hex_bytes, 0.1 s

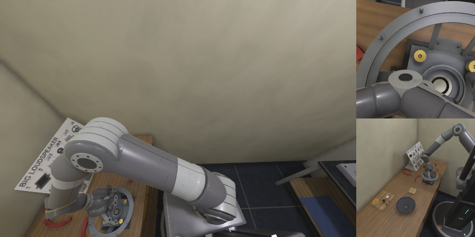R -327 799 89, 37 92 10, 18 4 -98, 38, tips 0 26 119, 30 -53 61, 0 87 178, -30 -55 58. Base. Camera 864, 0 75 66, 100 0 0

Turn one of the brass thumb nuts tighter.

7F68307DE800800800D448008027F3800800800800800800800800800800800800
